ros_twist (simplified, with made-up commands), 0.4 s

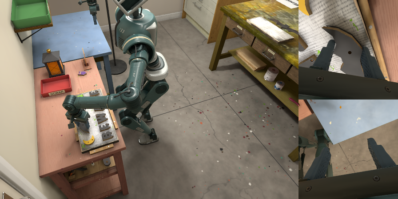R 283 -391 227, 0 0 -100, -1 -100 0, 70. L 408 439 47, -7 -5 -100, 89 -45 -4, 49. Base. Camera 191 1178 1027, -14 -65 -74, -98 20 1

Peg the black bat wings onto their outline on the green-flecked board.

right_twist: {linear: {x: 0.000, y: 0.000, z: 0.000}, angular: {x: 0.00, y: 0.00, z: 0.00}}
right_gripper: {position: 0.070}
left_twist: {linear: {x: 0.007, y: 0.002, z: 0.028}, angular: {x: -0.06, y: -0.04, z: -0.02}}
left_gripper: {position: 0.039}
cmd_vel: {linear: {x: -0.001, y: 0.000}, angular: {z: 0.000}}
